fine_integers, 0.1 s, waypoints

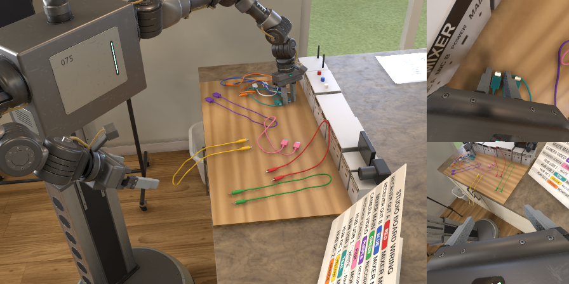R 432 -146 357, 4 75 -66, 100 -6 0, 110. L 300 734 27, 23 -10 -97, -39 -92 0, 27. Base. Camera 1078 -603 1028, -52 59 -62, 77 63 -6
43192,-14610,35716,-17775,-16715,-8021,11000,30035,73444,2709,30081,-6075,3742,2655,0,0,0

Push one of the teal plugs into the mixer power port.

43201,-14655,35678,-17860,-16622,-8055,11000,28312,74172,2589,30112,-6068,3694,2671,94,1,3
